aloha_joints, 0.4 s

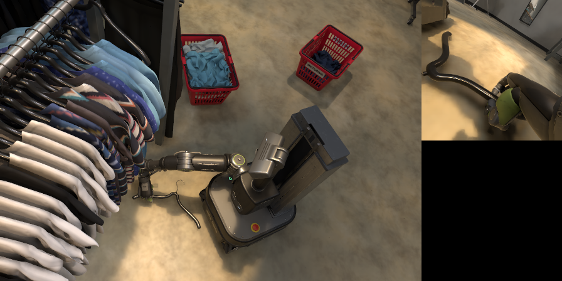R joints 96 21 -19 55 -122 72 59, 463 -273 22, -23 11 -97, 41 91 0, 4, tips 19 36 96, 21 62 97, 7 50 64, -12 47 57, -25 44 53. Torso joints 35. Camera 715 322 1812, -35 -39 -85, -89 41 18
[1.669, 0.371, -0.335, 0.968, -2.124, 1.255, 1.022, 0.05, 0.019, 0.036, 0.096, 0.021, 0.062, 0.097, 0.007, 0.050, 0.064, -0.012, 0.047, 0.057, -0.025, 0.044, 0.053, 0.035]

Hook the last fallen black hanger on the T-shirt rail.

[1.808, 0.348, -0.383, 1.086, -2.150, 1.276, 1.028, 0.00, 0.022, 0.055, 0.083, 0.026, 0.042, 0.081, 0.007, 0.050, 0.061, -0.013, 0.048, 0.055, -0.025, 0.045, 0.051, 0.035]
